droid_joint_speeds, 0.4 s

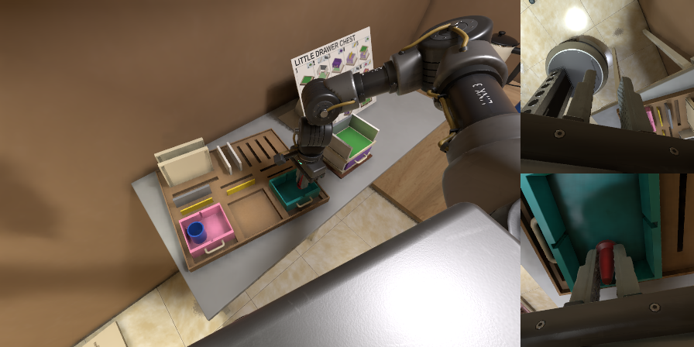R joints 93 46 -120 112 -63 -8 60, 448 -329 45, 0 0 -100, 100 7 0, 16. L joints 151 52 -134 125 -77 32 -147, 400 385 348, 0 0 -100, 87 -50 0, 26. Torso joints 824. Base. Camera 118 -32 642, 55 -26 -79, -42 -91 0

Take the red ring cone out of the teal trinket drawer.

[0.19, -0.01, 0.10, 0.16, -0.18, 0.15, 0.19, 0.92, 0.00, 0.00, 0.00, -0.01, 0.00, 0.00, -0.01, 0.77, 0.000, 0.000, 0.000, 0.000]
